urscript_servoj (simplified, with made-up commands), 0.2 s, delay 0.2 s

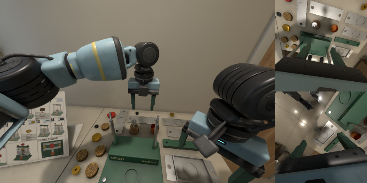R joints 133 43 -79 129 -67 98 -50, 347 -153 196, -1 1 -100, 65 76 0, 104. L joints 138 10 -91 76 109 -97 67, 520 15 226, -1 0 -100, -1 -100 0, 66. Torso joints 398. Base. Head 5 29. Camera 208 8 469, 87 8 -48, 9 -100 0
right: servoj([2.3209, 0.7432, -1.3829, 2.2556, -1.1634, 1.7174, -0.8706])
right: rq_move(14)
left: servoj([2.4107, 0.1810, -1.5942, 1.3348, 1.9108, -1.6992, 1.1619])
left: rq_move(102)
set_torso([0.398])
set_base([0.000, 0.000, 0.0000])
set_head([0.0909, 0.5018])

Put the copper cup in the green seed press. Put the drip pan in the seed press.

right: servoj([2.2469, 0.8444, -1.4730, 2.2680, -1.3065, 1.6708, -0.7042])
left: servoj([2.2960, -0.0566, -1.6497, 0.9900, 1.8276, -1.6293, 1.0355])
set_head([0.0908, 0.4990])
